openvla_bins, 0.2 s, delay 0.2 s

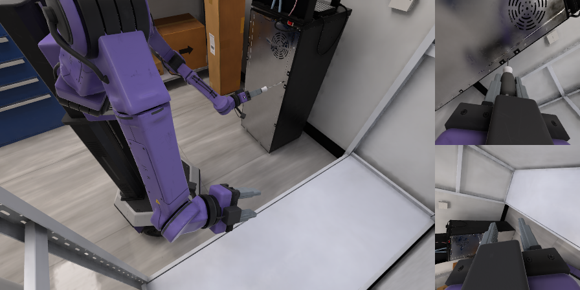R 86 145 525, 80 4 60, -16 98 14, 47. L 206 -277 1096, 86 -39 32, 35 2 -93, 29. Base. Camera 1312, -3 -65 -76

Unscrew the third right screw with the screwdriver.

128 128 128 128 128 128 127 128 128 128 195 98 153 53 128 128 128
